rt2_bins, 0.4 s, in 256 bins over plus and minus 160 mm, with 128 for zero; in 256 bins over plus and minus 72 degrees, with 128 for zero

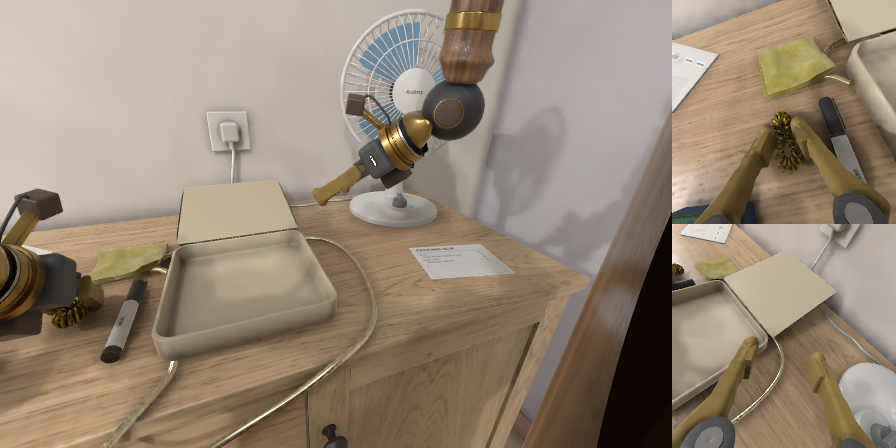R 440 -433 917, 78 13 -62, 17 -99 0, 62. L 578 -90 824, 61 -36 -71, -51 -86 0, 19. Camera 147 -72 1066, 57 -71 -42, -77 -63 1

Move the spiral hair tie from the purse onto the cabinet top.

0 128 128 128 128 128 128 98 128 128 128 128 128 128 206
